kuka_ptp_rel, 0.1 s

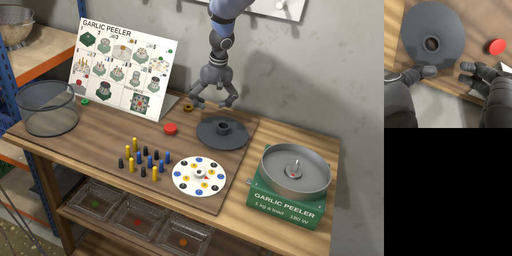R joints 92 20 -128 83 -49 5 17, 846 -109 106, 5 6 -100, -74 67 1, 46, tips 0 -35 159, 15 33 160, -15 33 160. Torso joints 914. Camera 114 -702 752, 57 53 -63, 72 -69 7

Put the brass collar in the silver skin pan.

PTP_REL {A1 -0.73, A2 -0.52, A3 1.48, A4 -0.63, A5 -1.02, A6 -0.45, A7 -2.34}
GRIP(45.3)
SET_torso({t1 -4.1})
